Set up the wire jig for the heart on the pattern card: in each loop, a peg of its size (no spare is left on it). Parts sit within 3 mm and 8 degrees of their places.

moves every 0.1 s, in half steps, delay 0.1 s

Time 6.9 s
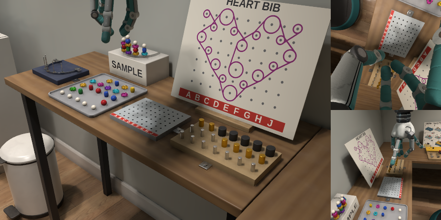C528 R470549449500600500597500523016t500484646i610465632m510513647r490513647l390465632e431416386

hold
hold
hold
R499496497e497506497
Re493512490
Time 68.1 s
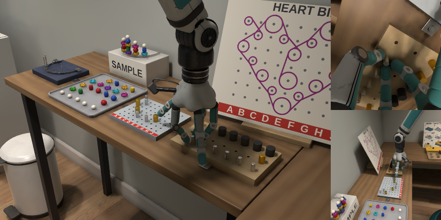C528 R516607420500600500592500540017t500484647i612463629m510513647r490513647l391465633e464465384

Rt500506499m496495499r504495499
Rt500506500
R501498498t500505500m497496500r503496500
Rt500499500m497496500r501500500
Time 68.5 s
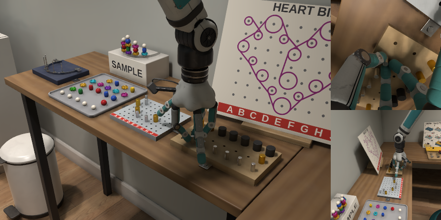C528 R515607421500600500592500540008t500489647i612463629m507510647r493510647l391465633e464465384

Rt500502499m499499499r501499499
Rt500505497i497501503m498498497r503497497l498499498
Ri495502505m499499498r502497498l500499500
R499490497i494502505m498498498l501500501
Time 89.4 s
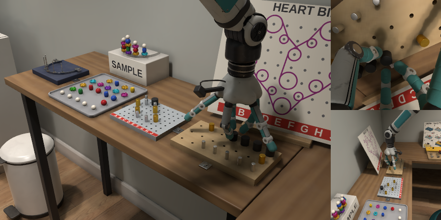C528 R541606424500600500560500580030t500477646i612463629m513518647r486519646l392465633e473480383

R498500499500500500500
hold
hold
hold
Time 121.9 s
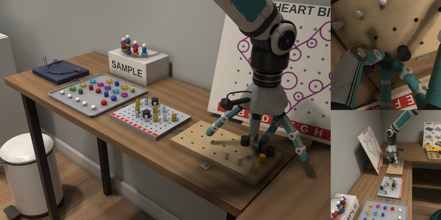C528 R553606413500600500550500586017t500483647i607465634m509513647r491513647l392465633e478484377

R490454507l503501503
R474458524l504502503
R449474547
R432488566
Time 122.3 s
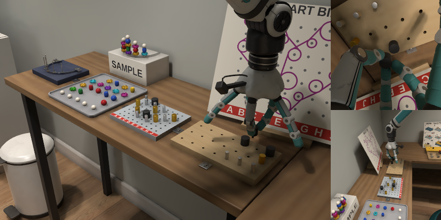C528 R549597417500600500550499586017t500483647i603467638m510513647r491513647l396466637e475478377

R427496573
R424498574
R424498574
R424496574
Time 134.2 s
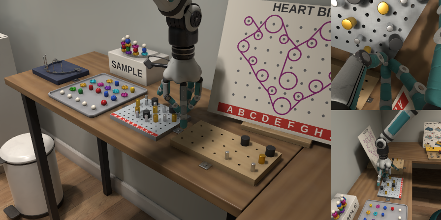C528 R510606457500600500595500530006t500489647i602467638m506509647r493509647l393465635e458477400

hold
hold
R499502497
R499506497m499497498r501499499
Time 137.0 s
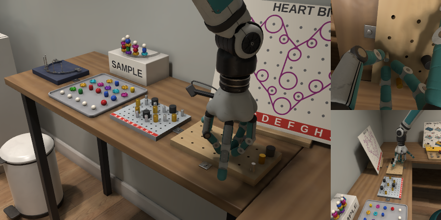C528 R534605404500600500600500505017t500483647i609464632m509513646r490514647l388463629e471467373

hold
hold
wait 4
R498500499
hold
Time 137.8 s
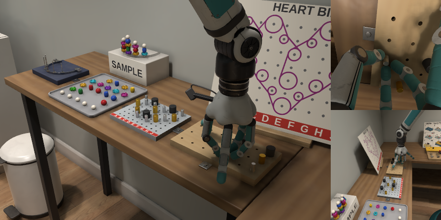C528 R534607404500600500600500505017t500483647i609464632m509513646r490514647l388463629e472468374

hold
hold
Rt500504500i504499497m498498500r503497500
Rt500505500m498496500r503495500
Rt500505500r503495500
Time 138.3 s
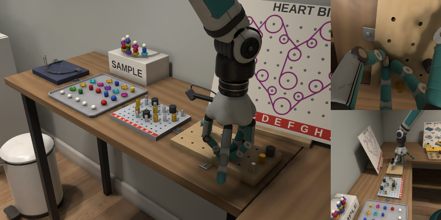C528 R534607404500600500600500505014t500485647i611464631m509513646r491512647l388463629e472469374

Rt500505500m497496500r504495499
Rt500505500m497496500r504495499
Rt500501500m497496500r502498500
Rt500504497i499500501m498498498r503497497l501500501
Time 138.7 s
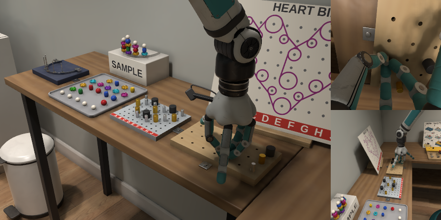C528 R534607404500600500600500505006t500490648i613463629m507509648r493509648l388463629e472468374

Ri495501504m498498497r503496497l504501504
R498492499t500505497i494502505l505502504
R498476499t500504498i494502505l506502505
R493462510i494502504l505502504
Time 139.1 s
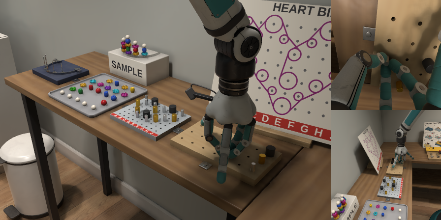C528 R534606404500600500600500505006t500490647i608465633m507509647r494509647l392465633e472468374

R483452530i495502504l505502504
R469458550
R459474567
R455490577
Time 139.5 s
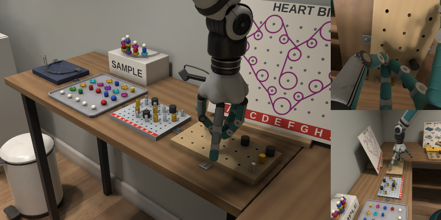C528 R530598410500600500600500505006t500490647i603467637m507509646r494508647l396467637e467463376

R455496578
R453498578
R453498578
R455498577500500500500
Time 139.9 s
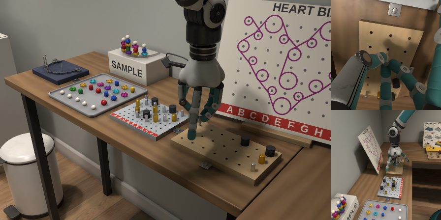C528 R519597430500600500600500505006t500490647i602467638m507509646r494508647l397467637e462463384

R455498577
R455502577
R455508577
R463518565
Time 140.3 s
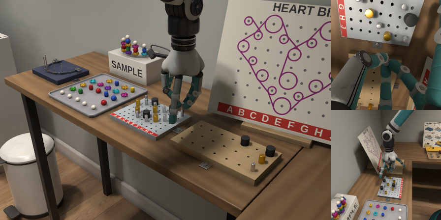C528 R509597448500600499600500505006t500490647i602467638m507509646r494508647l397467637e456465393

R473528541
R487528520
R496522505
R499514497
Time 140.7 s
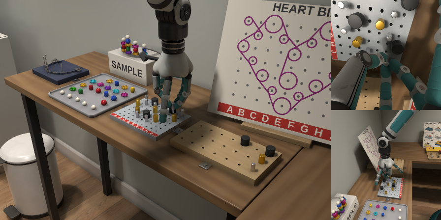C528 R504603456500600499600500505006t500490647i602467638m507509646r494508647l397467637e454471399

hold
hold
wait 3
R502496496
hold
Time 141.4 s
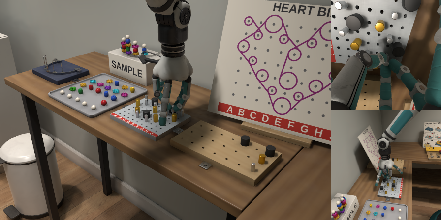C528 R504605456500600500600500505006t500490647i602467638m507509646r494508647l397467637e455472400

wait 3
R500500496
hold
hold
R501500498
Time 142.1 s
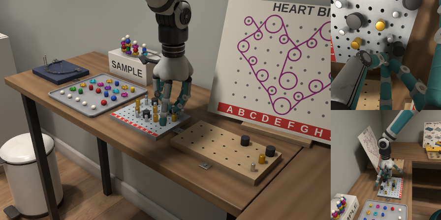C528 R504605456500600500600500505006t500490647i602467638m507509646r494508647l397467637e455472400

R501504498
R499506497
R499506497
hold
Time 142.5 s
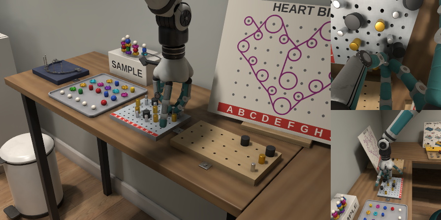C528 R504606456500600500600500505006t500490647i602467638m507509646r494508647l397467637e455473400

hold
hold
R501504498
R501508498t500503499i499500500m499498499r502497498l501500501
R499508497t500501500i499500500m500499500r501499500l501500500
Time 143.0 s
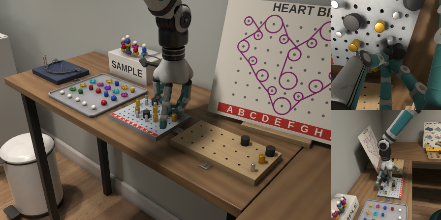C528 R504607456500600500600500505006t500490647i602467638m507509646r494508647l397467637e455474400

Rt500499500i501500500m500501500r500501500l500500499
R499500497i501500500m500501500l499500499
Rt500499499r499501499
Rt500499500m501501500
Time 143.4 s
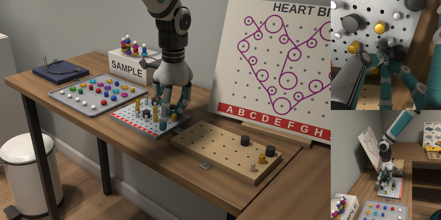C528 R504608456500600500600500505008t500488647i603467638m508510647r493509648l397467637e456475401

R501496498t500497500m502503500r498503500
R501484498t500496500i502499498r497504500l499499499
R502472496i506498495m501502500r498503500l495498496
R513466486500502500500i508497494l493498495
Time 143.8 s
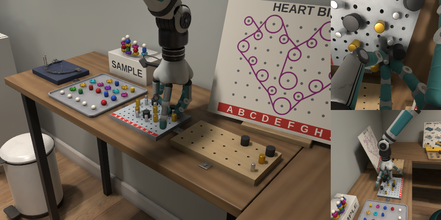C528 R504606456500600500600500505014t500485647i603467637m510512647r491512647l396466636e455474400

R527466473500504500500i507498494l494498495
R551478453500508500500t500496500i505498496m502503500r498503500l495498496
R573492434500510500500t500493500i503499497m504505500r496505500
R582498427500512500500m503505500l498499498
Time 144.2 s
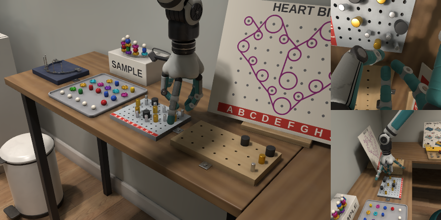C528 R513601448500600500600500500019t500482647i611464630m511514647r490514647l388464630e457470396

R582498427500512500500r498503500
R582498427500512500500
R582500427500512500500
R582498427500512500500
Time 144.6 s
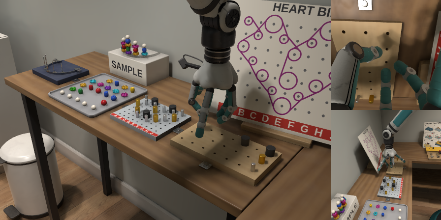C528 R531601432500600500600500491029t500477647i612463629m513518647r487518647l388463629e466473388

R576500431500510500500
R556502448501508498500
R533508469
R515514487498502499500
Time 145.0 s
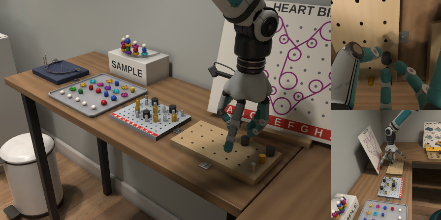C528 R546602420500600501599500484029t500477647i612463629m513518647r487518647l388463629e474478380

R502522496
R498520499
R498514499
R498508499
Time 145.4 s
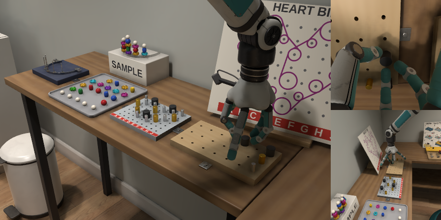C528 R547606419499600500599500484029t500477647i612463629m513518647r487518647l388463629e476482380

hold
hold
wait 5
Rt500504500m498497500r503497500
R498498499t500506500m497496500r503496500
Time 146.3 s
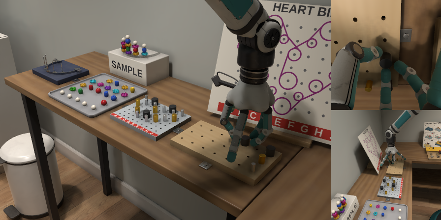C528 R547607419500600500599500484029t500477647i612463629m513518647r487518647l388463629e476483380

Rt500506500m497496500r503495500
Rt500506500m497495500r503495500
Rt500506500m497495500r504495500
Rt500502499m499498499r502498499
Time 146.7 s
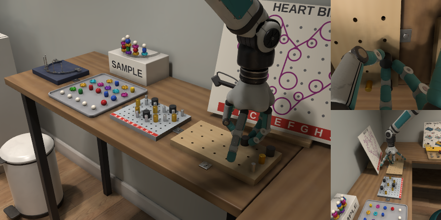C528 R547607419500600500599500484018t500484648i612463629m510514648r490514648l388463629e476483380

R498498499t500504497i497501503m498497497r503496497l503501503
Ri495502504l505502504
R498490499i494502505r502497497l506502505
R498476499i494502505m498498499r502497498l506502505
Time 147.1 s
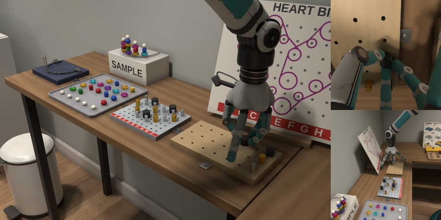C528 R547607419500600500599500484017t500484647i609465632m510513647r490513647l391465632e476482380

R485462504501504498500
R461454514500514500500i496501503l504501503
R437458525500524500500
R417476535500530500500
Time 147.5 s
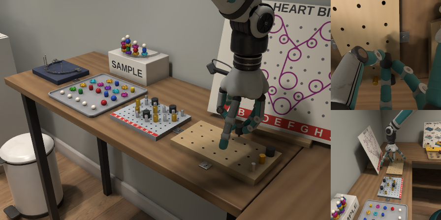C528 R543600420500600500598500479017t500484647i604466636m510514647r490514647l396466636e473475380

R406488540500534500500i498501501l502501501
R404494541500536500500
R404498539501536503500
R404500539501536503500
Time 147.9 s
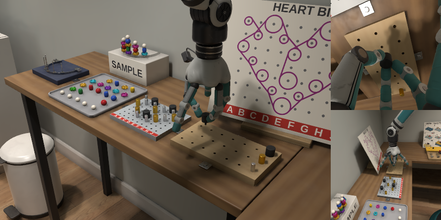C528 R521597430501600500588499452017t500484647i601467638m510514647r490514647l399467638e463465385

R404498539500536500500
R404498541500536500500
R404502541502536501500
R404510539502536501500
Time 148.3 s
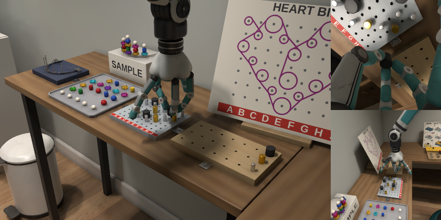C528 R500597440501600500571500430017t500484647i601467638m510514647r490514647l399467638e453459390

R410518535499534502500
R420526533499530502500
R442528523502522501500
R472522509502510501500
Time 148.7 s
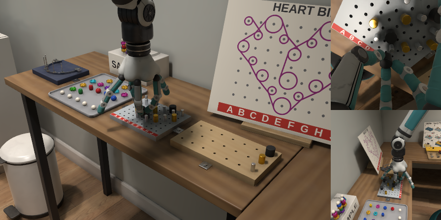C528 R481602448500600500552500415017t500484647i601467638m510514647r490514647l399467638e445458397

R494514499
R501504498
hold
hold
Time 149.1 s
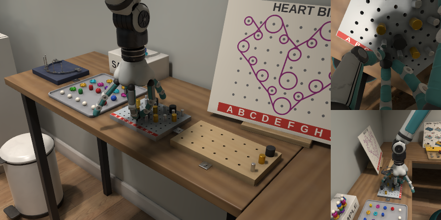C528 R479605449500600500550500413017t500484647i601467638m510514647r490514647l399467638e444460399

Rm497498498r502496498
hold
hold
R502498496
hold
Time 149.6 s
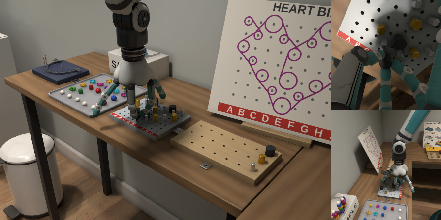C528 R479605449500600500550500413017t500484647i601467638m510514647r490513647l399467638e444460399

hold
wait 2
R501500498
R501502498
R499504497500502500500
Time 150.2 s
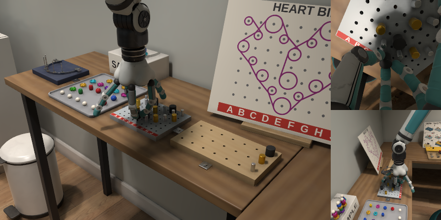C528 R479605449500600500550500413017t500484647i601467638m510514647r490513647l399467638e444460399

R499506497
R501506498
R501504498
hold
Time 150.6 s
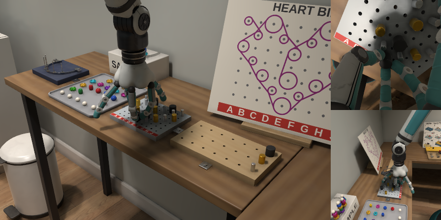C528 R479606449500600500549500413017t500484647i601467638m510514647r490513647l399467638e445461400

hold
hold
R500502496
R500506496t500503498m499498499r502498498
R501506498t500501500m500499500r501499500
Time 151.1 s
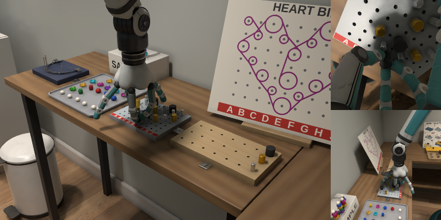C528 R479607449500600500549500413017t500484647i601467638m510514647r490513647l399467638e445461400

R501504498t500499500m500501500r499500500
Rm500501500r499500500
Rt500499500m500501500r499501500
Rt500499500m501501500
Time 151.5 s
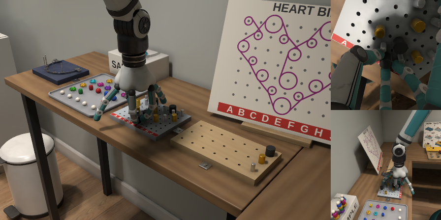C528 R479608448500600500549500413020t500482647i601467638m510515647r489514647l399467638e445462400

Rt500497500m502503500r498503500
R501486498t500496500m502503500r498503500
R504472495500498500500i505498497l495498497
R520466480500492500500i507497495m501501500l493498495
R538466464500486500500t500502500i508497494m499499500r501499500l492498494
